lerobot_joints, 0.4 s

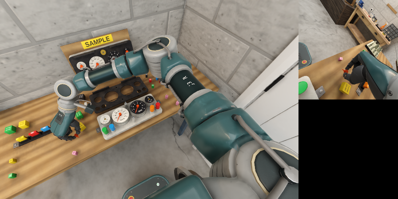R joints 84 10 -105 85 119 -52 -63, 426 166 61, 0 0 -100, -54 84 0, 1, tips 15 34 124, 16 57 126, 7 44 69, -10 40 61, -21 40 56. Torso joints 737. Base. Camera 120 -31 597, 51 -25 -82, -43 -90 0
{"j1.pos": 84.0, "j2.pos": 10.3, "j3.pos": -104.6, "j4.pos": 84.7, "j5.pos": 119.0, "j6.pos": -51.6, "j7.pos": -62.9, "grip.pos": 1, "thumb_x.pos": 14.8, "thumb_y.pos": 33.9, "thumb_z.pos": 124.4, "index_x.pos": 16.1, "index_y.pos": 57.1, "index_z.pos": 125.6, "middle_x.pos": 6.7, "middle_y.pos": 43.5, "middle_z.pos": 69.4, "ring_x.pos": -10.0, "ring_y.pos": 40.5, "ring_z.pos": 61.3, "little_x.pos": -21.2, "little_y.pos": 40.3, "little_z.pos": 55.6, "t1.pos": 737.0, "forward.pos": 0.0, "left.pos": 0.0, "turn_left.pos": 0.0}

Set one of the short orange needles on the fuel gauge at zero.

{"j1.pos": 94.6, "j2.pos": 23.0, "j3.pos": -114.6, "j4.pos": 102.5, "j5.pos": 105.6, "j6.pos": -31.7, "j7.pos": -26.4, "grip.pos": 0, "thumb_x.pos": 15.0, "thumb_y.pos": 39.5, "thumb_z.pos": 123.4, "index_x.pos": 16.7, "index_y.pos": 52.4, "index_z.pos": 124.3, "middle_x.pos": 6.7, "middle_y.pos": 43.4, "middle_z.pos": 69.8, "ring_x.pos": -10.2, "ring_y.pos": 40.4, "ring_z.pos": 61.6, "little_x.pos": -20.6, "little_y.pos": 39.9, "little_z.pos": 55.7, "t1.pos": 738.7, "forward.pos": 0.0, "left.pos": 0.1, "turn_left.pos": 0.0}
